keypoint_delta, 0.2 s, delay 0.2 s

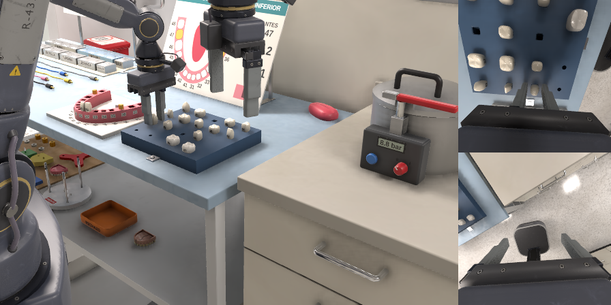R 4 258 761, 0 100 1, 42 1 -91, 110. L -184 462 1201, 0 100 0, -66 0 -75, 29. Base. Camera 511, 0 42 91, 100 1 0

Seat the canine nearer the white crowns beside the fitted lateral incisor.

R500500500 L498502500520500523482500479
